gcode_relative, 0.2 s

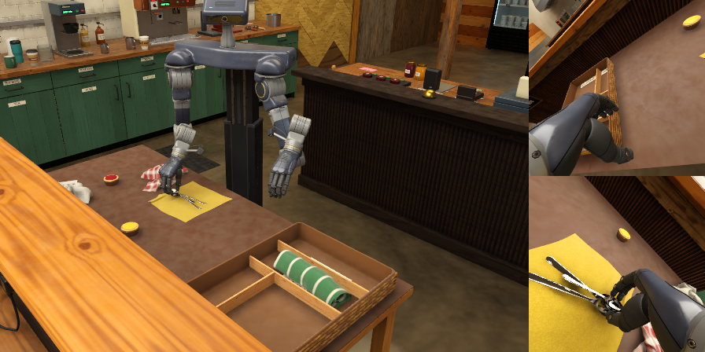R 371 -109 33, 2 0 -100, 98 -21 2, 26, tips 15 25 125, 24 66 126, 6 66 125, -10 43 56, -22 41 51. L 448 383 173, 0 0 -100, -98 18 0, 75, tips 16 -2 124, 21 -92 125, 4 -92 125, -12 -93 121, -28 -94 108. Base. Camera 1871 869 964, -84 -32 -44, -36 93 0

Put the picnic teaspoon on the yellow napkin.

T1 G91 G1 X0.0 Y0.0 Z0.0 A0.0 B0.0 C0.0 S34.2
T1 M100 (thumb) -0.1 -4.9 0.2
T1 M100 (index) 0.1 4.4 0.1
T1 M100 (middle) 0.0 4.9 0.2
T1 M100 (ring) 0.1 -0.6 1.0
T2 G91 G1 X0.0 Y0.0 Z0.0 A0.0 B0.0 C0.0 S75.6
